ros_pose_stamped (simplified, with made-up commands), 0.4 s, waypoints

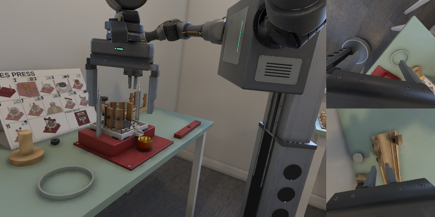R 565 -578 911, 0 0 -100, -95 31 0, 25. L 430 371 1056, 0 0 -100, 99 -11 0, 110. Base. Camera 339 797 1174, 1 -96 -27, -100 -4 9
right_pose: {position: {x: 0.5654, y: -0.5775, z: 0.9106}, orientation: {x: 0.586, y: -0.810, z: 0.000, w: 0.002}}
right_gripper: {position: 0.0249}
left_pose: {position: {x: 0.4298, y: 0.3707, z: 1.0565}, orientation: {x: -0.746, y: -0.666, z: 0.000, w: 0.001}}
left_gripper: {position: 0.1100}
base: {forward: 0.0000, left: 0.0000, turn_left: 0.000}

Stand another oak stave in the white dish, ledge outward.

right_pose: {position: {x: 0.5656, y: -0.5776, z: 0.8973}, orientation: {x: 0.586, y: -0.810, z: 0.000, w: 0.002}}
left_pose: {position: {x: 0.4298, y: 0.3706, z: 1.0565}, orientation: {x: -0.746, y: -0.667, z: 0.000, w: 0.001}}
